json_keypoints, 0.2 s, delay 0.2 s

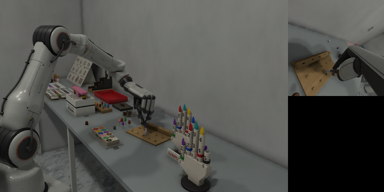R 630 -124 84, -18 -17 -97, 20 -97 13, 0, tips 22 57 176, 23 76 178, 9 64 89, -14 61 79, -31 59 72. Base. Camera -328 -705 508, 82 50 -26, 53 -85 2
{"arm": {"points": [652.3, -103.4, 200.6, 628.1, -113.8, 83.1, 632.2, -133.2, 85.7], "thumb": [21.7, 56.9, 176.4], "index": [23.2, 76.0, 178.0], "middle": [9.2, 63.7, 89.3], "ring": [-14.2, 61.2, 79.2], "little": [-31.1, 59.2, 71.9]}, "base": [0.0, 0.0, 0.000]}

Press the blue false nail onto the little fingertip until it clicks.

{"arm": {"points": [652.4, -102.8, 204.7, 628.1, -113.2, 87.2, 632.2, -132.6, 89.8], "thumb": [23.3, 65.7, 173.5], "index": [24.4, 67.4, 175.3], "middle": [9.2, 63.6, 89.0], "ring": [-14.6, 60.9, 79.2], "little": [-30.3, 58.9, 72.4]}, "base": [-0.1, 0.1, 0.000]}
